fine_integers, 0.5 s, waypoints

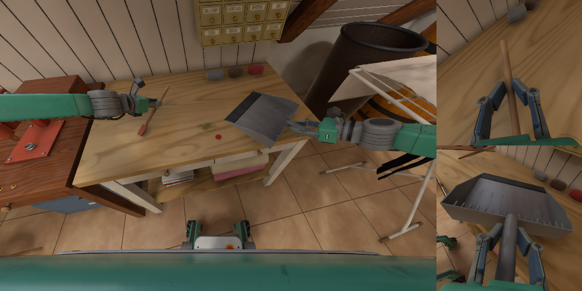R 491 -291 83, 54 71 -45, 80 -60 0, 22. L 630 267 84, 75 -33 -57, -44 -90 -6, 14. Base. Head 0 55. Camera 115 0 497, 57 0 -82, 0 -100 0
49076,-29147,8265,-20974,-10457,-12862,2245,62993,26726,8415,25767,-6394,13606,1374,0,0,0,12,9594

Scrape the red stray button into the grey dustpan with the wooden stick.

41838,-29117,7671,-17745,-13331,-11149,8,64456,21530,9236,27113,-2316,15041,96,1,7,-1,4,9594
